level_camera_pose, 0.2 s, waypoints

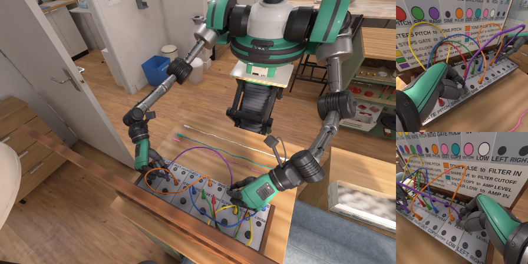R -158 538 311, 62 76 -21, -31 -1 -95, 0, tips 15 37 125, 16 56 127, 6 43 74, -10 40 66, -22 39 60. L 62 539 246, -49 76 42, 66 1 75, 0, tips 15 -37 125, 16 -58 127, 6 -44 74, -10 -40 66, -22 -39 60. Base. Camera 635, -6 73 68, 100 8 0
R460635328562576479469499405000t500500500i500500500m500500500r500500500l500500500 L515635311451576542566501575000t500500500i500500500m500500500r500500500l500500500 B500500500

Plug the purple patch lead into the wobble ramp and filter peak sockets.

Rt501508497i502490496m500500497r500500497l500500498 L515635311451576542566500575000t501491497i502511497m500500497r500499498l501499498
